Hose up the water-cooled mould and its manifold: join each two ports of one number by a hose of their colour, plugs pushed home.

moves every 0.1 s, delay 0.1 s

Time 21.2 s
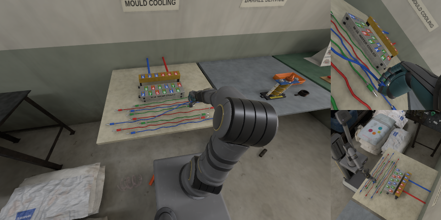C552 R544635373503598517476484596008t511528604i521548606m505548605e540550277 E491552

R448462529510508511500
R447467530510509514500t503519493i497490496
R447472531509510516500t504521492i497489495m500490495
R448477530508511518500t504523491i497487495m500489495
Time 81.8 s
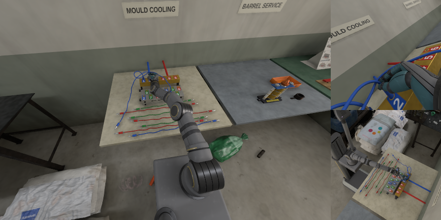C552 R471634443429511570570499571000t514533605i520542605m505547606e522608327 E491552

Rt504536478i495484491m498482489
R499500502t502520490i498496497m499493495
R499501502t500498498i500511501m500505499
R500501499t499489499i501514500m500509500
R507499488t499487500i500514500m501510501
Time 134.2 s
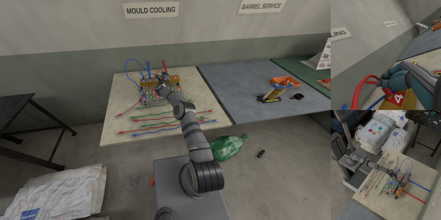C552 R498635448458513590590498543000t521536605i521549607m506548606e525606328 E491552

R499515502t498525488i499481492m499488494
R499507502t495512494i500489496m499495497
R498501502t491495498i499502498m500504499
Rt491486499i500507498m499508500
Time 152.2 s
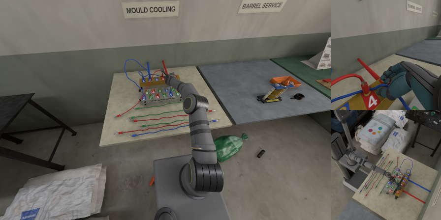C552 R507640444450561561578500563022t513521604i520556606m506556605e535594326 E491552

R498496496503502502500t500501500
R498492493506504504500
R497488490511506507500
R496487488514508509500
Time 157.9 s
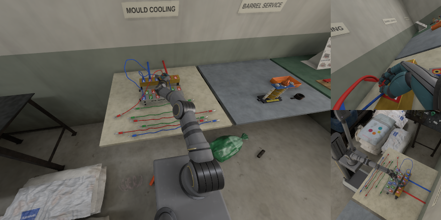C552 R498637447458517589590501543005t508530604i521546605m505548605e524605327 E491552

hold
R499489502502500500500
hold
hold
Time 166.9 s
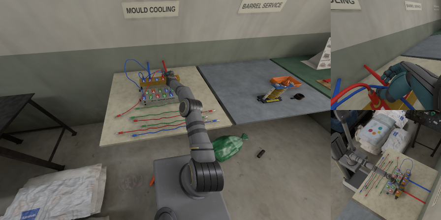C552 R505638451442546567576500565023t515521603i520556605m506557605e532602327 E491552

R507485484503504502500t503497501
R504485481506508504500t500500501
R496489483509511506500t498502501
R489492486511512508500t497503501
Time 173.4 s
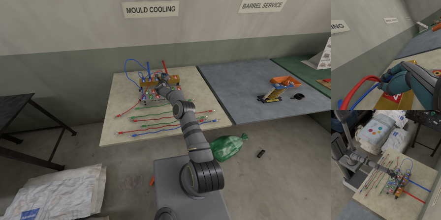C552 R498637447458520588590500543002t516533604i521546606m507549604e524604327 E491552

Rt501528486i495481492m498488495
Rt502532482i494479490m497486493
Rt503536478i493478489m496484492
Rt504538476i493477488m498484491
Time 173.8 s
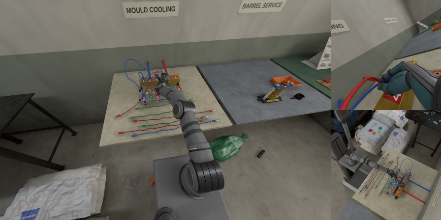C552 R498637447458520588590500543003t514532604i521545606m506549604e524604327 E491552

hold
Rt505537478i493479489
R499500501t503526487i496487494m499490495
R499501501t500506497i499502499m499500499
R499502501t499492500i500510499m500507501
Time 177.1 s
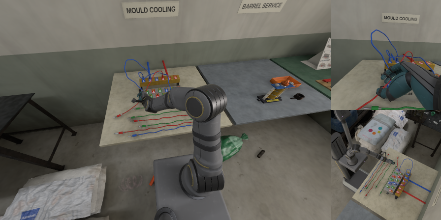C552 R456635375433570526518482597021t512522604i520556605m505556605e529559297 E491552

R465514492498481485500
R466515493499481485500
R467516493499481485500
R467517494500482485500
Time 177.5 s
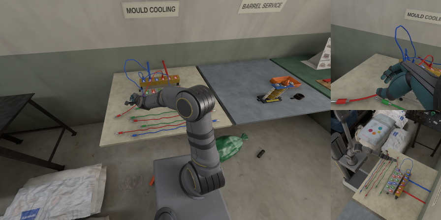C552 R445640372443581510493483598021t512522604i520556605m505556605e523561299 E491552

R467518494501482484500
R468519495502482484500
R468519495502482484500
R470520496503483484500
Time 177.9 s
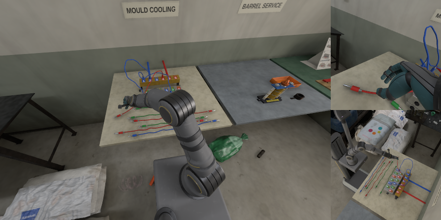C552 R434647369458591500469486594021t512522604i520556605m505556605e511565298 E491552

R470521496504483483500
R471521496504483483500
R472521496504484484500
R475519496504486486500
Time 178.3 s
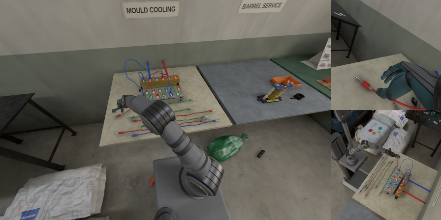C552 R425654367477597496448491585021t512522604i520556605m505556605e497574296 E491552

R480516497503489489500
R487510499502493493500
hold
R498502501
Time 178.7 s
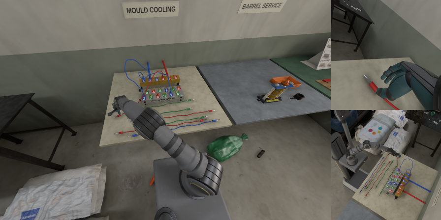C552 R419659366490599498437495577021t512522604i520556605m505556605e490582295 E491552

hold
hold
hold
R498513501
R497525502500501500500
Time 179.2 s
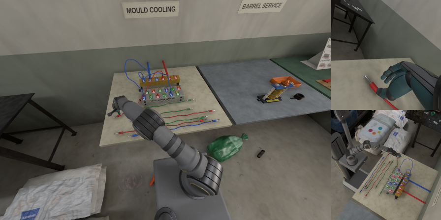C552 R418660366490600498436495577021t512522604i520556605m505556605e489583295 E491552

R497531502
R498527502500501500500
R499518501
hold
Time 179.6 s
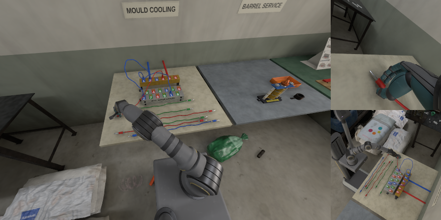C552 R417669367490600498437495578021t512522604i520556605m505556605e487588297 E491552

R500507500
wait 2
R500504500t500504500i500497500m500495500
R500501500
R500500501i500496500m500495500
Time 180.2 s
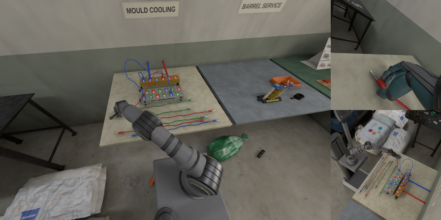C552 R417669366491600498437496578019t512523604i520555605m505554605e487589297 E491552

Rt500504500i500496500m500495500
R500501501t500504500i500496500m500495500
R500502501t500504500i500496500m500495500
R500504500t500501500i499500500m500499500
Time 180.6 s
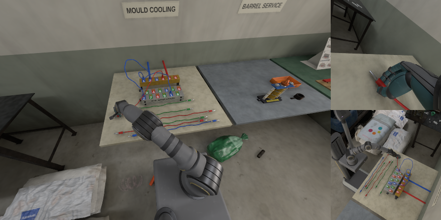C552 R418669366491600498437496578012t512526605i521551605m505549606e487588297 E491552

R500506500t501505498i499499499m500498498
R500508500t501510497i499497499m500497498
R500509500t501511497i499496499m500496498
hold
R499509501m499496498
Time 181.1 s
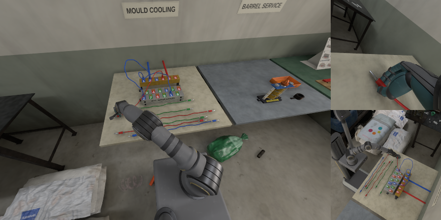C552 R417669367490600498437495578010t512526604i520550605m506548605e487589297 E491552

Rt501511497
Ri500496499m499495498
hold
hold
R500511501t501508498i499498499m500497499
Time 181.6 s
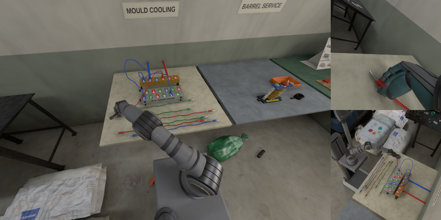C552 R417669367490600498437496578010t512526604i520550605m505548605e487589298 E491552

R500512501t501507498
Rm500498499
Rt501506499i500499500
R500512500
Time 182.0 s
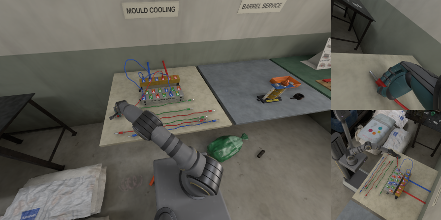C552 R417669367490600498437495578011t512525604i519550605m505548605e487589298 E491552

Rt501505500
Rm500499500
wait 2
R500510500t501507498i500498499m500497499
R500508500t501514496i499494498m500494497
R500507500t502522492i498490496m500490495
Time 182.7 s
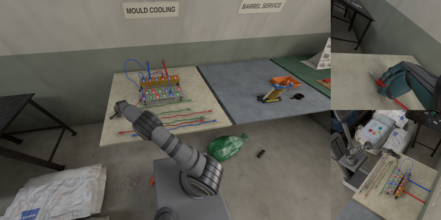C552 R417669367490600498437495578011t512526604i520550605m505548605e487589298 E491552

R500506501t503524491i498490496m499489495
R501499502
R503490503
R506475505
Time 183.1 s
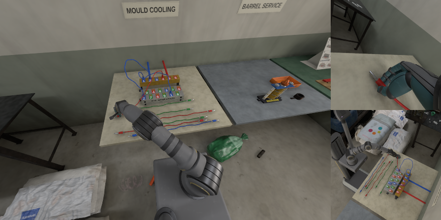C552 R418669367491600498437496578008t513527604i519549605m504547605e487588297 E491552

R507463506i499490496
R506470505
R504483503
hold
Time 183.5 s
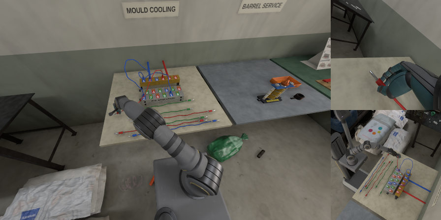C552 R420659368490600498437495578008t513528604i520549605m504547605e490583296 E491552

R500499501
hold
R501500501
R509495499505497498500
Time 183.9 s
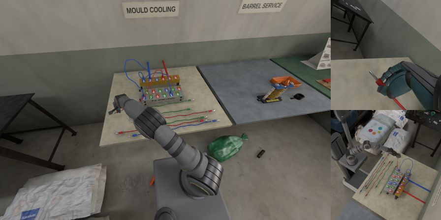C552 R420658368491600498437496578008t513528604i520549605m504548605e490582296 E491552

R518489496510493495500
R526485493515490493500
R529483492517488492500
R531482492518487492500t502523490m501489494
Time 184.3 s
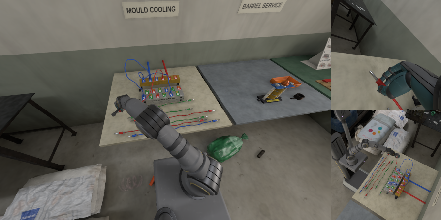C552 R426654367495599510431490571008t513528604i520549605m504547605e493576293 E491552

R531482492518487492500
R531483493518488492500
R531483494518489492500
R531484495518489491500
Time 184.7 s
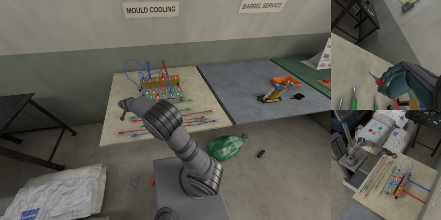C552 R437648364501595531420483557008t513528604i520549605m507548605e501566288 E491552

R532484495518489491500
R531485496519489491500
R532486498519490491500
R531487499519490491500e520487488
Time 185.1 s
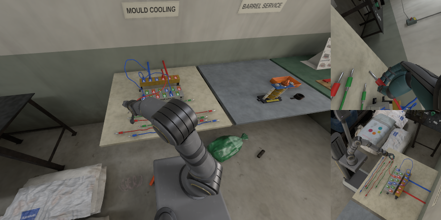C552 R448642363505585552411480542008t513528604i520549605m507548605e508559282 E491552

R532487500519491490500e520489490
R532488502519492490500
R532489503519493490500
R532490505520494490500
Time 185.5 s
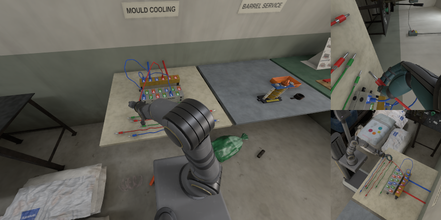C552 R459637363507570571405482527008t513528604i520549605m507548605e515555278 E491552

R532490507520494489500
R532491508520495488500
R532491509519496488500
R532492510519497488500
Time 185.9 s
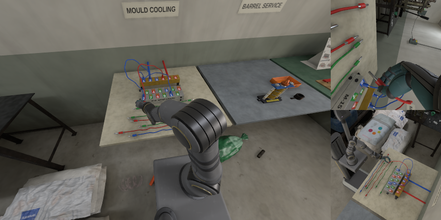C552 R470633366510550586402490517008t513528604i520549605m507548605e519553276 E491552

R532493511519498488500
R532495515520498487500
R532499520519498487500
R529508532517499489500
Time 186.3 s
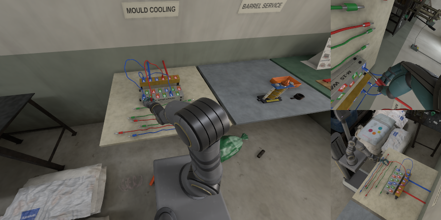C552 R482629370513527595401501513008t513528604i520549605m507548605e520552277 E491552

R524518543513499492500
R512525554508499495500t503522491m498487493
R502526559
R490523562
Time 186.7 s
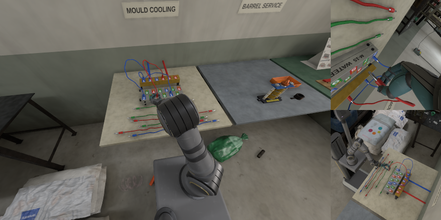C552 R489634385513512598401509512008t513528604i520549605m508548605e510559287 E491552

R482518563
R477514563
R476512561
R479510552
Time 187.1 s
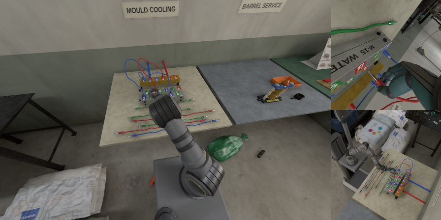C552 R483640406513511599401509512008t513528604i520549604m508548605e503573301 E491552

R482508541
R488505526
R493503514i498491497m496487493
hold
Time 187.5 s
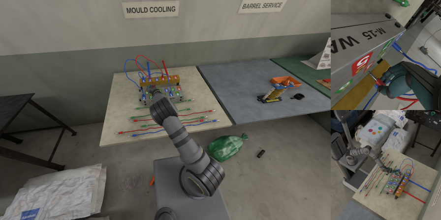C552 R478643419513511598401509512008t513528604i520549604m508548605e502584309 E491552

hold
hold
hold
hold
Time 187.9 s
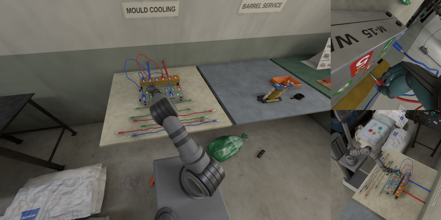C552 R478643420513511599401509512008t513528604i520549605m507548605e502585310 E491552

R499501501502500502500
R499501501505500504500
R499503501
R500504501
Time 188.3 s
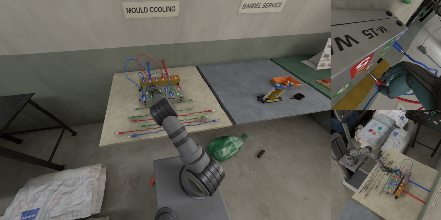C552 R478643420513509599401506512008t513528604i520549605m507548605e501585310 E491552

R500505501501501501500t504522491i498491497
R500506501e496505500
R499506501e496506501
R500506501e497505501
